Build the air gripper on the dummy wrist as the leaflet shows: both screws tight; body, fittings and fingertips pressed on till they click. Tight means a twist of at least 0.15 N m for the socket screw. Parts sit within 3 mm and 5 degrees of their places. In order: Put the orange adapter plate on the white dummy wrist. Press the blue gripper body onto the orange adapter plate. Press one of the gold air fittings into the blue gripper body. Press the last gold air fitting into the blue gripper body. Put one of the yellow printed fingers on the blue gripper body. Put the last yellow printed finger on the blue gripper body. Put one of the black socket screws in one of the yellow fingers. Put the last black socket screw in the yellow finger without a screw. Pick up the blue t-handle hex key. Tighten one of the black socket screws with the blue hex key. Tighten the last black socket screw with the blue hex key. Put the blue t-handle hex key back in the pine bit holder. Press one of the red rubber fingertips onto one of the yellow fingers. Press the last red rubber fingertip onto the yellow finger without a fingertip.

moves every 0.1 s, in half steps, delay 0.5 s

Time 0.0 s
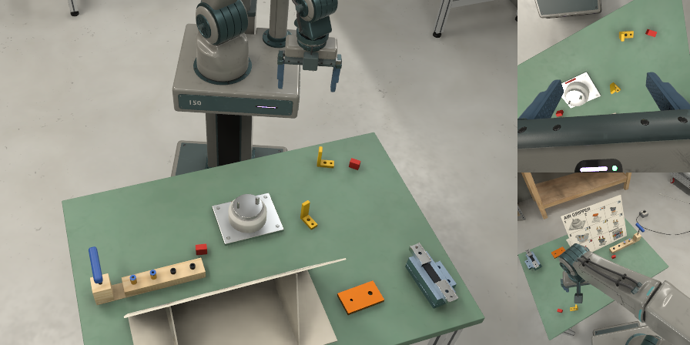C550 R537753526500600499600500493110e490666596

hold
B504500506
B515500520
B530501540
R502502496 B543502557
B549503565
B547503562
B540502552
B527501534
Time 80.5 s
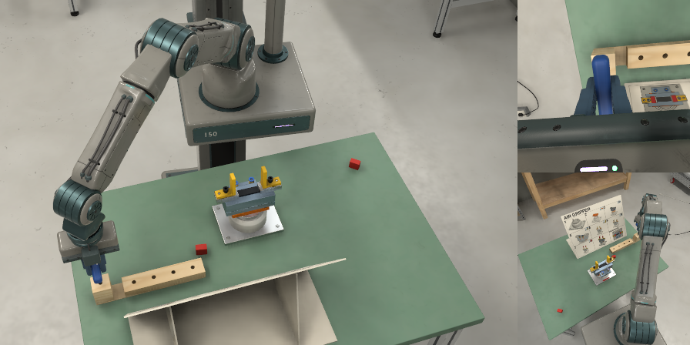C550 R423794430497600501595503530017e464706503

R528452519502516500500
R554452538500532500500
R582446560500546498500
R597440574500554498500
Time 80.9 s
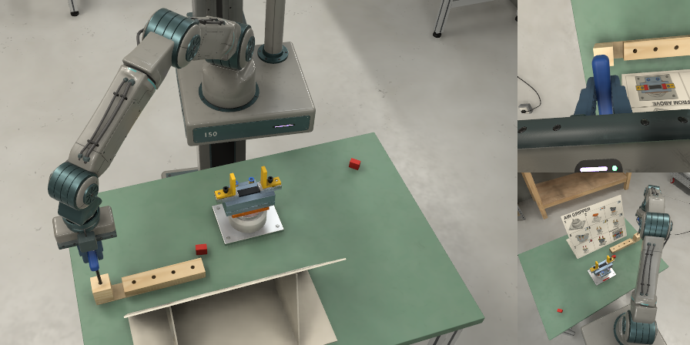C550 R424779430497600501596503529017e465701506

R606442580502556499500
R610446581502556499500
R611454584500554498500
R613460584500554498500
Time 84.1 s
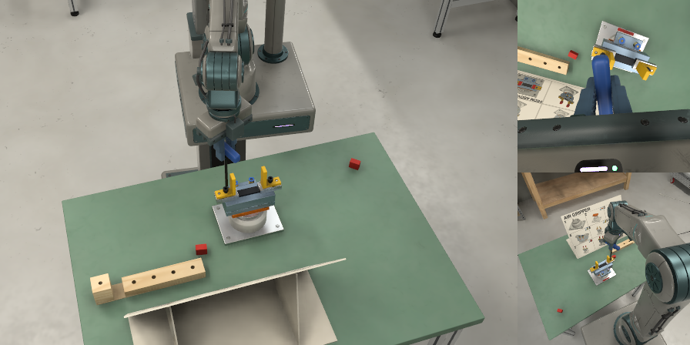C550 R491760480501600500562500578017e492667561

R500500500500394500500
R500500500500430500500
hold
hold
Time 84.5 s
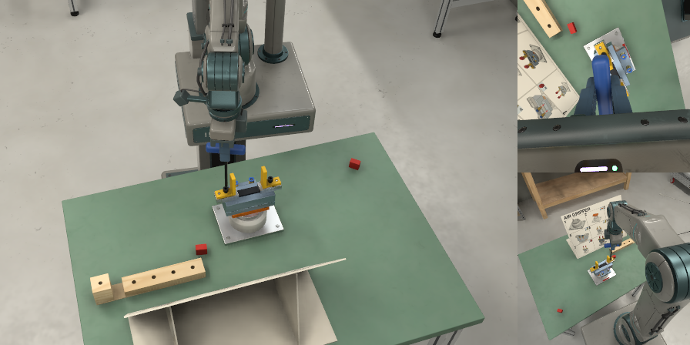C550 R491760480500600500489500599017e492667561

R500500500500500500500
hold
R500502500
R498506501
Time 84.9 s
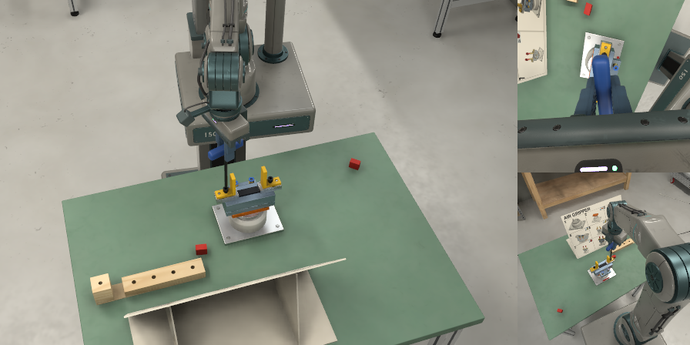C550 R491760479500600500442500581017e492667561

R498510501
R498512501
R500512500
R500510500
R500508500
hold
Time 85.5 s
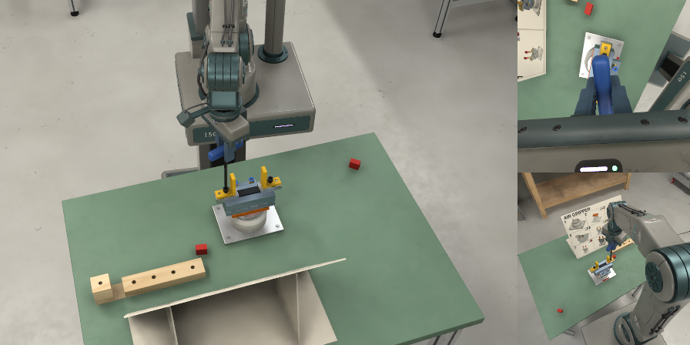C550 R490761480500600500442500581017e492667560

hold
R498502500500542500500
R498502500500586500500
R500502500502612500500
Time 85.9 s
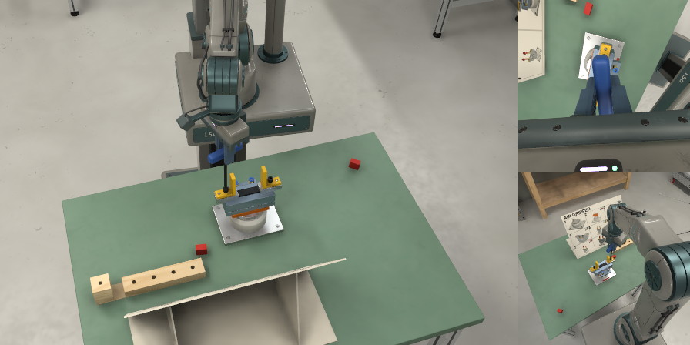C550 R490763480500600500442500581017e492667560

R500502500501614502500
R500502500501612502500
R500502502502612500500
R500502502502614500500
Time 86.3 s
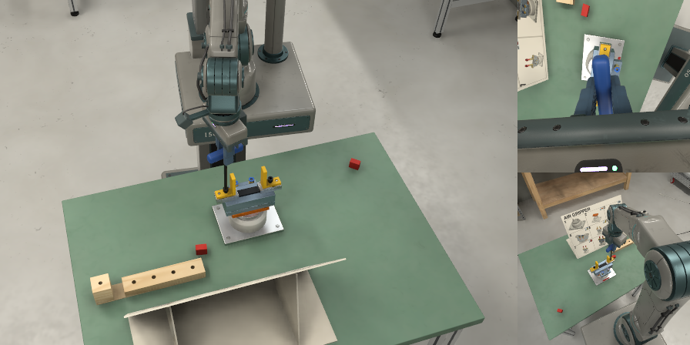C550 R490763480501600500475500597017e492667560

R500502502502614500500
R500502502502612500500
R500502500502612499500
R502502500502614499500
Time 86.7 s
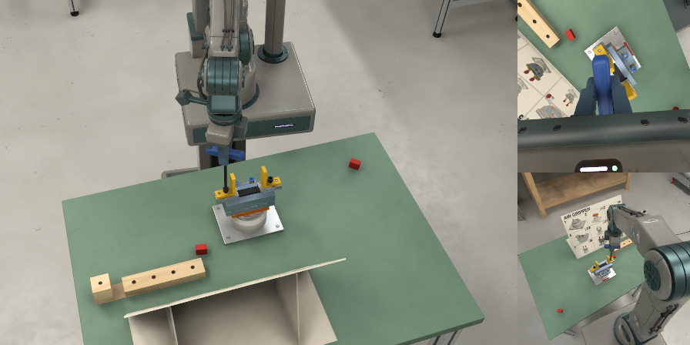C550 R490763479500600500542500591017e492667560

R502502500502614500500
R502502500502614500500
R502500500502612499500
R502500500502612499500
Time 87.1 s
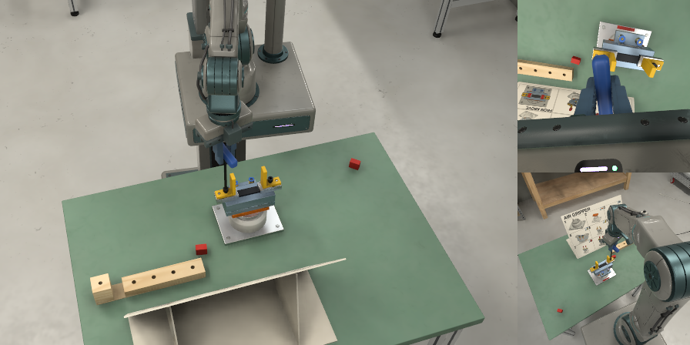C550 R490763479500600500597500526017e492667560

R502500500500612498500
R501500502500614498500
R502500500500614498500
R502500500500614498500
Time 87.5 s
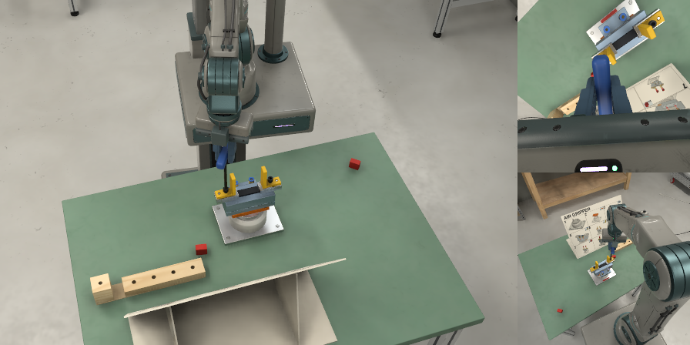C550 R490763479499600500591500459017e492667559

R502500500502612500500
R502500500500612498500
R502500500500614498500
R502500500500614500500
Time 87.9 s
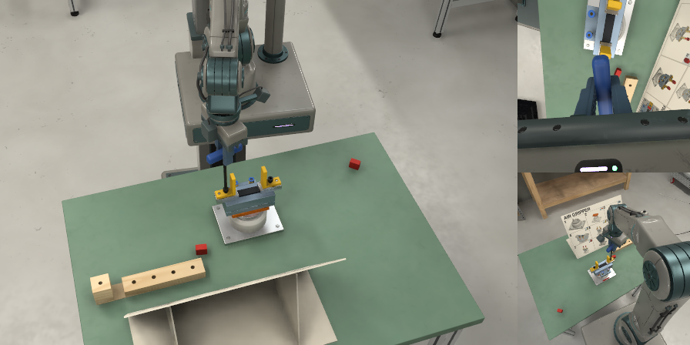C550 R490764480500600500526500403017e493667560

R502500499500614500500
R500500498500612498500
R500500500500606498500
R502500500500570500500
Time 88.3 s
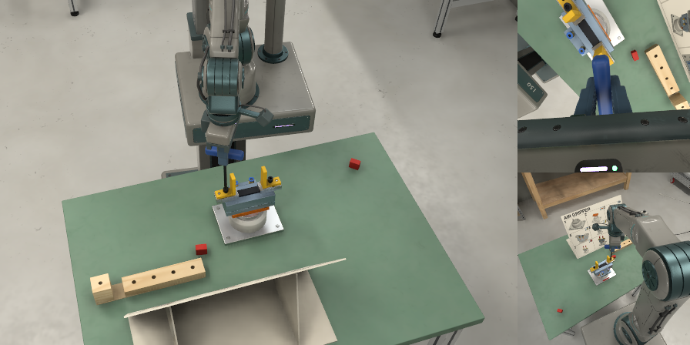C550 R490764480500600500450500413017e493667559

R502500500
hold
hold
R500494500
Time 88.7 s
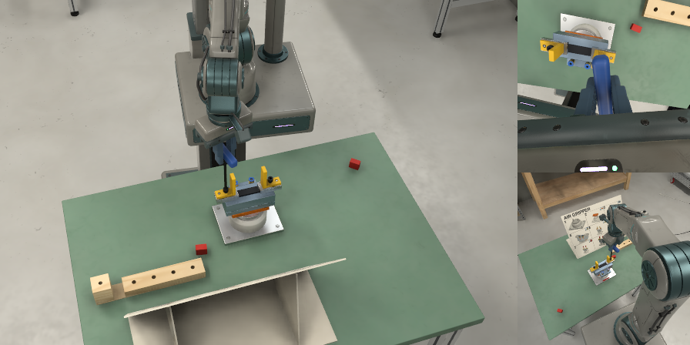C550 R490764480500600501407500463017e493667559

R500488500499494498500
R500488500499456498500
R500494500499414498500
R500500500500388500500
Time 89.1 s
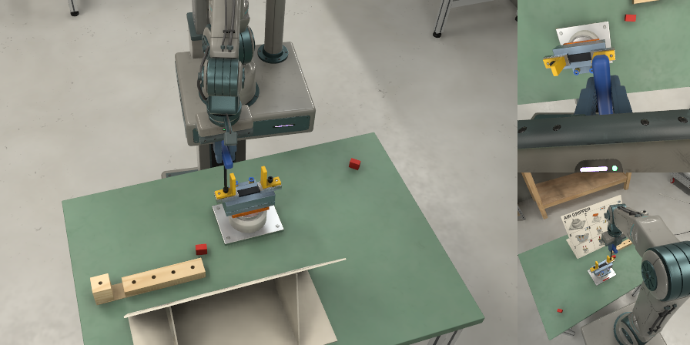C550 R490764480500600500403500475017e493667559

R500500500498382500500
R500500500498382500500
R500498500498382500500
R500498500500382500500
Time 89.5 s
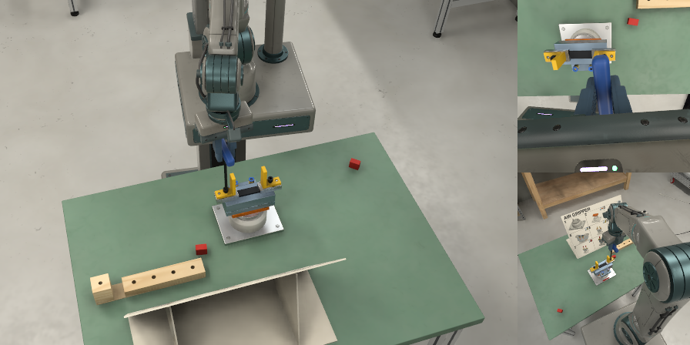C550 R490762480501600500414500448017e493667560

R500500500500380500500
R500500500500380498500
R500500500500382498500
R500500500498382500500
